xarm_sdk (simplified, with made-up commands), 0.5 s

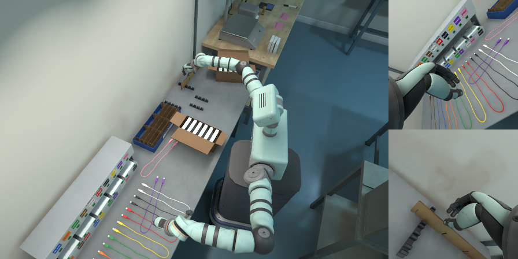R 587 -594 104, 6 -1 -100, 94 -33 6, 12, tips 13 27 105, 20 52 105, 6 52 106. L 446 500 223, 0 0 -100, -98 17 0, 13, tips 13 -27 105, 20 -53 105, 6 -53 106. Base. Camera 290 754 1348, 9 -57 -81, -98 -20 3
right.set_servo_cartesian([587.1, -593.7, 103.8, 176.5, -0.7, 70.9])
right.set_gripper_position(131)
right.move_thumb(12.9, 26.8, 104.7)
right.move_index(20.4, 51.8, 105.5)
right.move_middle(5.7, 52.0, 105.8)
left.set_servo_cartesian([445.6, 500.1, 223.2, -179.9, -0.1, -100.0])
left.set_gripper_position(141)
left.move_thumb(12.6, -26.6, 104.8)
left.move_index(20.3, -52.5, 104.9)
left.move_middle(5.7, -52.6, 105.7)
base.move(0.0, 0.0, 0.0)

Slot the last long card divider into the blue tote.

right.set_servo_cartesian([563.0, -683.3, 90.8, 177.0, 0.0, 69.6])
right.move_thumb(13.1, 26.8, 104.7)
right.move_index(20.3, 51.9, 105.4)
right.move_middle(5.6, 52.1, 105.7)
left.set_servo_cartesian([446.0, 499.8, 223.3, -179.9, -0.2, -100.0])
left.set_gripper_position(143)
left.move_thumb(12.6, -26.2, 105.1)
left.move_middle(5.7, -52.7, 105.7)
base.move(0.0, -0.1, 0.0)
